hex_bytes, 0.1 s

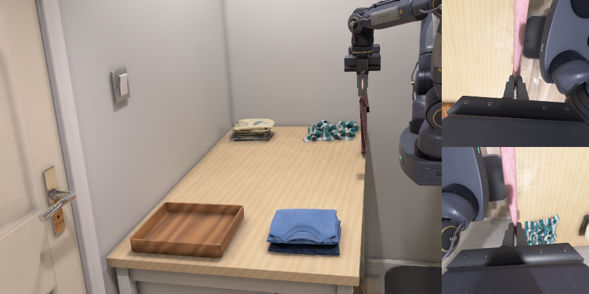R 516 349 1950, 0 100 0, -96 0 28, 5. L 436 348 1668, 0 100 0, 96 0 -28, 4. Base. Camera 634, -2 28 96, 100 8 0

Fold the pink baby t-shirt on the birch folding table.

80687784A800800800F21801789844800800800FFF800800800
